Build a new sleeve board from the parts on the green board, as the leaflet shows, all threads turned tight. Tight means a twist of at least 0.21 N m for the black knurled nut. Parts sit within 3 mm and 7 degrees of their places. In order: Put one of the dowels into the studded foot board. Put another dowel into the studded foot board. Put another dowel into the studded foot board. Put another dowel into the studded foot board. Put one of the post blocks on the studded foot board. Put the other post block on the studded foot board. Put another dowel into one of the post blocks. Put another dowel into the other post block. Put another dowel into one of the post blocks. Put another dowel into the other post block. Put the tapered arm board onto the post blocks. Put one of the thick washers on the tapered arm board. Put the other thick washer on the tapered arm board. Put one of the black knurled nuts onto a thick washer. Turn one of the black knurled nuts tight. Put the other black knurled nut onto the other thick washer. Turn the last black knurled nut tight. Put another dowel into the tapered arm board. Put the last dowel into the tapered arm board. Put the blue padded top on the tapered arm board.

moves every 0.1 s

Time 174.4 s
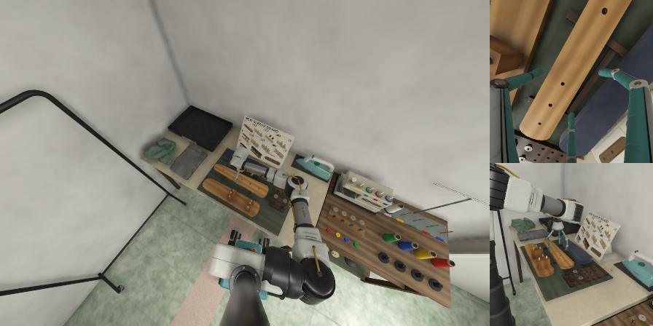C560 R494778387500600500549500587128t500429699i560535700m439535699e562688327

R499502499
R499500499
hold
hold
R499504499
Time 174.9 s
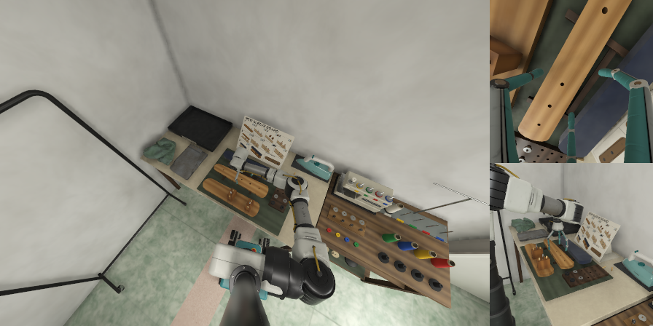C560 R494779387500600500548500587128t500429699i560535700m439535699e562688327

R500510498e496502501
R500516498499500499500
R500518499
R499517499
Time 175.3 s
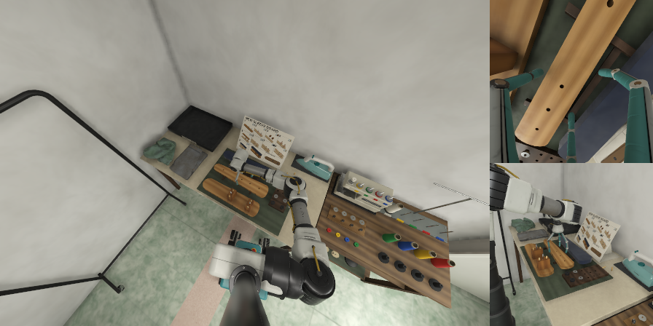C560 R494784387500600499548500587128t500429699i560535700m439535699e561689327

R498515499
R499510499
hold
hold
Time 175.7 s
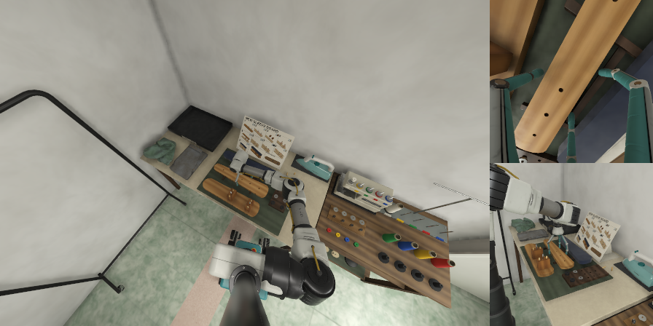C560 R494788387500600500548500587128t500429699i560535700m439535699e559691326

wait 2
Rt500506500i496498500m505497500
hold
Rt500506500i496498500
Rt500506500i496497500m505497500
